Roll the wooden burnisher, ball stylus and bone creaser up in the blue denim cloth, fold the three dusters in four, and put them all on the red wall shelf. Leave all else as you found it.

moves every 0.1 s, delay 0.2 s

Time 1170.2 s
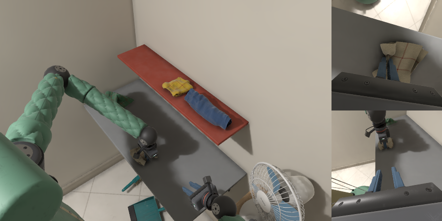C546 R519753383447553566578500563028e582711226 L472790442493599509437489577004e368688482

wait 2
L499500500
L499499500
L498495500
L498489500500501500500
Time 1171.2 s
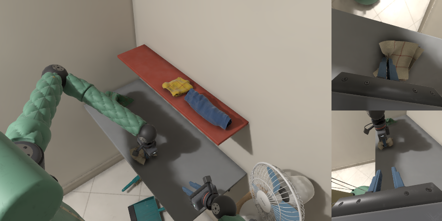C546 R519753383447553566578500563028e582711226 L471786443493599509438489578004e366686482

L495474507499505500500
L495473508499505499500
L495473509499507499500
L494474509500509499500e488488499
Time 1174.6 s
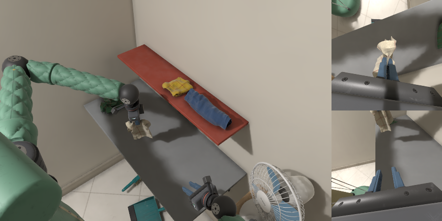C546 R519753383447553566578500563028e582711225 L460738461509599512490489599004e332669473

L491457515505516497500
L492459515506516497500
L494461515507515498500
L496462517508515498500
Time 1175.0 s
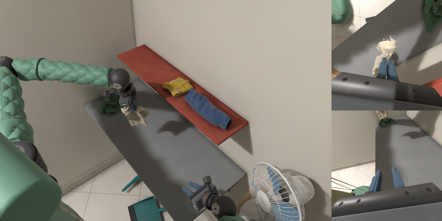C546 R519753383447553566578500563028e582711225 L456720468517597515512483598004e321666468

L497463518508515498500
L497463518508514498500
L497464518509514498500
L497464517509514498500
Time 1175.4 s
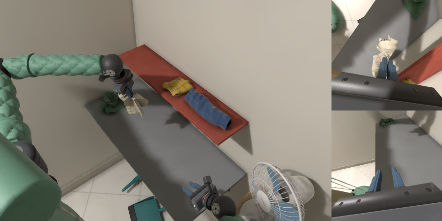C546 R519753383447553566578500563028e582711226 L454705476524595521532472590004e316665465

L497463518509514498500
L498464518509514498500
L503467521509514498500
L508472523509512498500
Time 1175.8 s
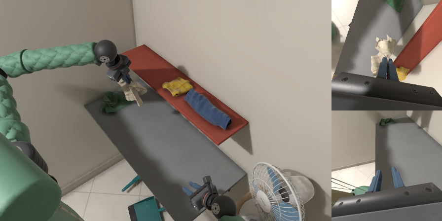C546 R519753383447553566578500563028e582711226 L453690484531591526549461578004e312664463

L516477529509510497500
L523483533509508496500
L528486535509507496500
L530489534508506496500
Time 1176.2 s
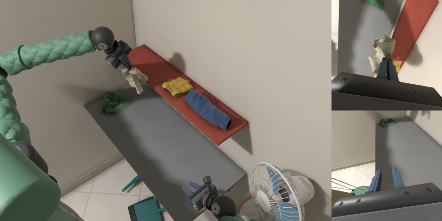C546 R519753383447553566578500563028e582711225 L456679494539587531560451563004e314663464

Re500502504 L530494532506504497500e528495515
L531498528505502497500
L533499527504501497500
L533502524503501497500
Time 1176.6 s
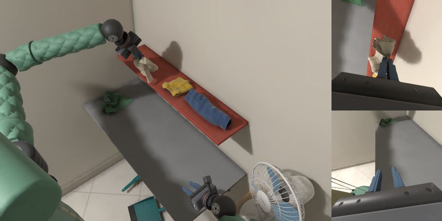C546 R519754383447553566578500563028e582711225 L468676509545582536563442552004e322663469

L531504523502500497500
L530504522502500498500
L528504520502500498500
L525504517502500498500e529498510
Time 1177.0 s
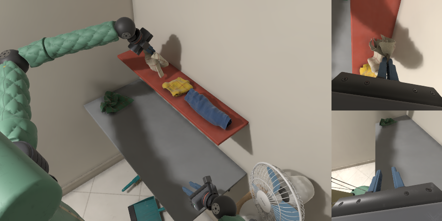C546 R519754383447553566578500563028e582711225 L481677521549578538561438549004e333661474

L521505514502500498500e525497508
L516505511
L514506510501500499500
L512505508501500499500
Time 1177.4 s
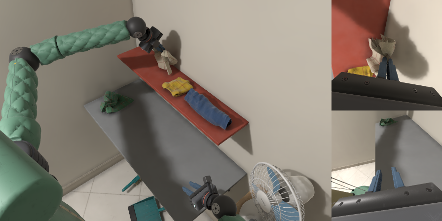C546 R519753383447553566578500563028e582711225 L492679529551576540560436548004e343660478

L508503505
L504500501
hold
L500498499
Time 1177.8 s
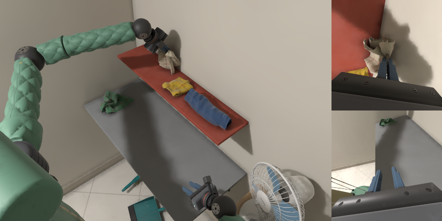C546 R519753383447553566578500563028e582711225 L497682534551576541559435547004e348661479

hold
hold
hold
hold
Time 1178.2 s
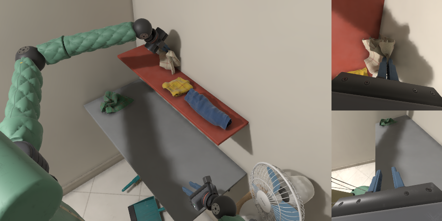C546 R519753383447553566578500563028e582711225 L497683534551576541559434547004e348661479

hold
hold
hold
hold
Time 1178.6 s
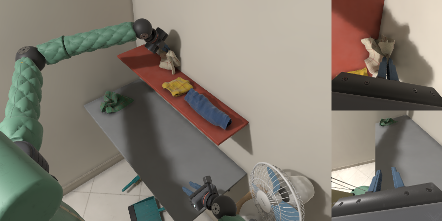C546 R519753383447553566578500563028e582711225 L498683534551576541559434547004e348661479

hold
hold
hold
hold
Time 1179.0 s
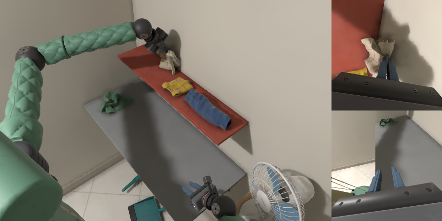C546 R519753383447553566578500563028e582711225 L497683534551576541559434547004e348661479

hold
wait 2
L499498497501500499500
L497498496
L494499494502500498500
